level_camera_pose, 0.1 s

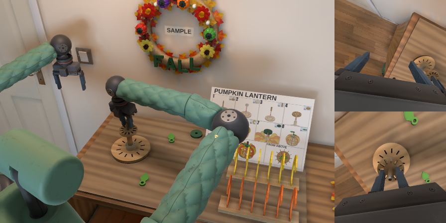R -215 860 1158, 8 99 12, 84 0 -55, 30. L -480 758 1327, 0 100 0, 99 0 -17, 110. Camera 1022, -3 57 82, 100 5 0
R446715540508599512584500445030 L380689582500600500599500483110

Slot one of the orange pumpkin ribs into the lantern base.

R448706538508599512584500446030
